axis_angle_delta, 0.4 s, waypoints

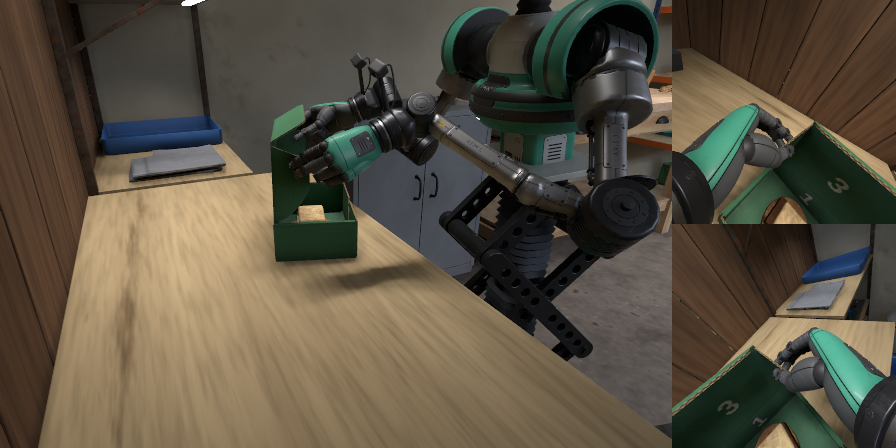R 537 -65 1024, 75 43 -50, 49 -87 0, 0, tips 18 40 124, 24 55 126, 7 54 125, -10 42 56, -22 42 51. L 558 170 1025, 69 -53 -49, -61 -79 0, 0, tips 16 -39 124, 23 -55 126, 5 -53 124, -10 -43 56, -22 -42 51. Base. Camera 643 912 1241, -18 -90 -40, -98 20 -1

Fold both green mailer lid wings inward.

right position: -1.0 1.4 -1.2; rotation: -0.04 -0.97 0.22 1.3; thumb: -0.2 1.9 -0.7; index: -0.3 -1.2 -0.5; middle: -0.1 -1.0 -0.4; ring: 0.0 0.0 0.0; little: 0.0 0.0 0.0
left position: -1.1 -1.1 -0.9; rotation: -0.22 -0.97 -0.02 1.8; thumb: 0.0 -1.9 -0.7; index: -0.2 1.2 -0.5; middle: 0.0 0.9 -0.5; ring: 0.0 0.0 0.0; little: 0.1 0.0 0.0
base: 0.0 0.0 0.0
